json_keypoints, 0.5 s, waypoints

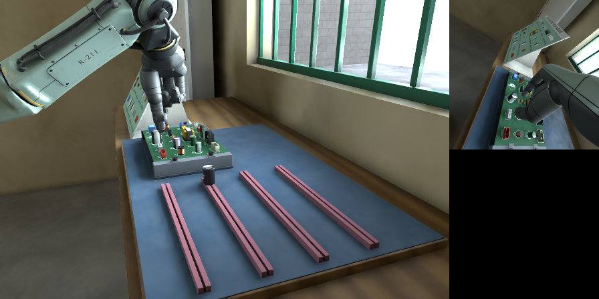R 551 168 107, 1 5 -100, 17 98 5, 18, tips 19 30 149, 20 82 151, 8 53 89, -13 49 79. Base. Camera 551 -527 291, 18 92 -35, 98 -19 -2
{"arm": {"points": [550.2, 162.0, 227.1, 547.8, 149.1, 106.3, 554.3, 186.7, 108.2], "thumb": [19.1, 30.1, 149.0], "index": [19.8, 82.1, 150.5], "middle": [8.3, 52.5, 89.3], "ring": [-13.2, 48.7, 79.3]}, "base": [0.0, 0.0, 0.000]}

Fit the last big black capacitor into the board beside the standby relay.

{"arm": {"points": [585.9, 78.6, 228.6, 575.5, 69.7, 107.8, 605.9, 95.0, 109.8], "thumb": [19.2, 29.0, 149.0], "index": [19.2, 83.1, 150.5], "middle": [8.3, 52.6, 89.2], "ring": [-13.2, 48.6, 78.9]}, "base": [0.1, 0.0, 0.000]}
